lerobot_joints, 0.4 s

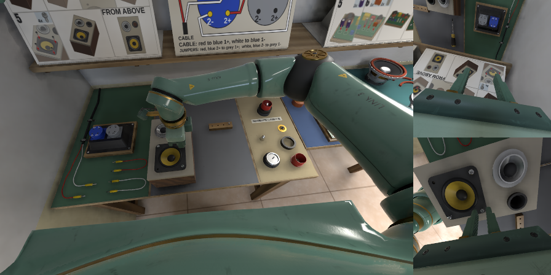R joints 86 2 -99 92 -131 98 -30, 388 60 140, 0 0 -100, 100 2 0, 19. L joints 120 -5 87 56 -45 -130 -3, 578 422 473, 23 -11 -97, 3 99 -11, 53. Torso joints 358. Base. Head -5 59. Camera 126 -6 597, 51 -4 -86, -9 -100 0
{"right_j1.pos": 85.8, "right_j2.pos": 2.1, "right_j3.pos": -98.7, "right_j4.pos": 91.8, "right_j5.pos": -130.6, "right_j6.pos": 97.9, "right_j7.pos": -29.6, "right_grip.pos": 17, "left_j1.pos": 119.5, "left_j2.pos": -5.5, "left_j3.pos": 87.3, "left_j4.pos": 55.9, "left_j5.pos": -45.3, "left_j6.pos": -129.8, "left_j7.pos": -3.5, "left_grip.pos": 49, "t1.pos": 358.4, "forward.pos": 0.0, "left.pos": 0.0, "turn_left.pos": 0.0, "pan.pos": -4.9, "tilt.pos": 59.4}

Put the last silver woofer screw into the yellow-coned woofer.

{"right_j1.pos": 89.2, "right_j2.pos": 11.2, "right_j3.pos": -98.2, "right_j4.pos": 94.1, "right_j5.pos": -127.2, "right_j6.pos": 97.4, "right_j7.pos": -36.7, "right_grip.pos": 17, "left_j1.pos": 119.5, "left_j2.pos": -5.5, "left_j3.pos": 87.3, "left_j4.pos": 55.9, "left_j5.pos": -45.3, "left_j6.pos": -129.8, "left_j7.pos": -3.4, "left_grip.pos": 49, "t1.pos": 358.4, "forward.pos": 0.1, "left.pos": 0.2, "turn_left.pos": 0.0, "pan.pos": -4.8, "tilt.pos": 59.4}
